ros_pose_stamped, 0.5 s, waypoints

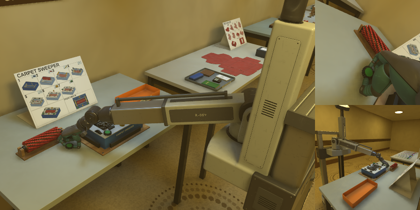R 744 380 -6, 4 3 -100, 86 50 5, 14, tips 15 23 105, 17 72 105, 7 32 70, -8 28 65, -17 31 56. Base. Camera -285 1101 912, 52 -71 -48, -78 -62 8
pose: {position: {x: 0.7443, y: 0.3801, z: -0.0065}, orientation: {x: 0.499, y: 0.866, z: 0.023, w: 0.009}}
gripper: {position: 0.0141}
thumb: {thumb_x: 0.0151, thumb_y: 0.0231, thumb_z: 0.1049}
index: {index_x: 0.0170, index_y: 0.0723, index_z: 0.1049}
middle: {middle_x: 0.0067, middle_y: 0.0322, middle_z: 0.0699}
ring: {ring_x: -0.0080, ring_y: 0.0283, ring_z: 0.0646}
little: {little_x: -0.0172, little_y: 0.0308, little_z: 0.0564}
base: {forward: 0.0000, left: 0.0000, turn_left: 0.000}

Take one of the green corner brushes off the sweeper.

pose: {position: {x: 0.7444, y: 0.3801, z: -0.0061}, orientation: {x: 0.499, y: 0.866, z: 0.023, w: 0.009}}
gripper: {position: 0.0209}
thumb: {thumb_x: 0.0141, thumb_y: 0.0178, thumb_z: 0.1066}
index: {index_x: 0.0160, index_y: 0.0774, index_z: 0.1044}
middle: {middle_x: 0.0066, middle_y: 0.0327, middle_z: 0.0724}
ring: {ring_x: -0.0080, ring_y: 0.0282, ring_z: 0.0659}
little: {little_x: -0.0165, little_y: 0.0303, little_z: 0.0578}
base: {forward: 0.0000, left: -0.0002, turn_left: 0.000}
